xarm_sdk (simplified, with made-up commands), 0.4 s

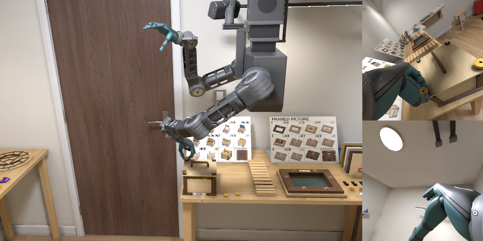R 503 92 835, 53 77 -34, 48 6 88, 96, tips 15 -12 123, 21 106 124, 4 106 125, -13 107 122. L 385 -55 147, 2 0 -100, 99 13 2, 15, tips 17 -32 124, 24 -61 125, 6 -63 124, -10 -43 56. Base. Camera 210 1598 992, 11 -93 -35, -99 -11 -3
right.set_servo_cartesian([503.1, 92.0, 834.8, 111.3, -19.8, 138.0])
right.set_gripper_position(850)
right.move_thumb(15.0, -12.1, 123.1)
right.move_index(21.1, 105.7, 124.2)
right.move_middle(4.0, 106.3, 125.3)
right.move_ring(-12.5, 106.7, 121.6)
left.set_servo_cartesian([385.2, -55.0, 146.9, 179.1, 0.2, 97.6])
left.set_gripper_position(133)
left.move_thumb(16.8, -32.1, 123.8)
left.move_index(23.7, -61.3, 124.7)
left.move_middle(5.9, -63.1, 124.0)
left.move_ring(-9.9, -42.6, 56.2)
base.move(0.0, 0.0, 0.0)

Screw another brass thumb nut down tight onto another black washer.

right.set_servo_cartesian([502.6, 91.5, 834.3, 111.4, -19.8, 138.0])
right.move_thumb(14.9, -12.0, 123.1)
left.set_servo_cartesian([381.8, -59.0, 145.9, 179.8, 0.2, 81.1])
left.set_gripper_position(1)
left.move_thumb(14.3, -50.3, 117.7)
left.move_index(22.4, -54.3, 122.6)
left.move_middle(5.7, -56.5, 121.6)
left.move_ring(-9.9, -41.9, 56.7)
base.move(-0.2, 0.0, 0.0)
